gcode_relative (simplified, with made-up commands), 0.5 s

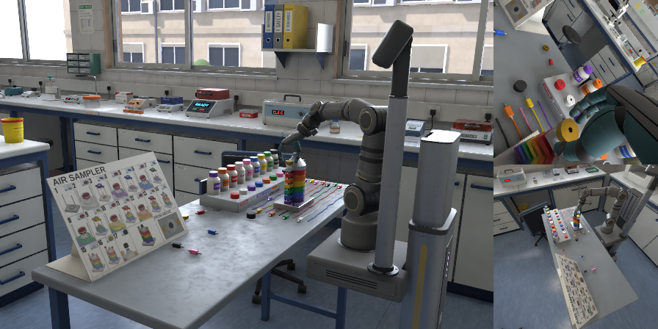R 389 -117 201, -1 0 -100, 95 32 0, 38, tips 13 14 104, 17 65 105, 3 65 105. Base. Camera -365 1462 606, 50 -83 -24, -86 -52 1

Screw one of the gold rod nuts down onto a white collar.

G91 G1 X-1.1 Y-1.0 Z-3.1 A-0.2 B0.0 C60.0 S38.3
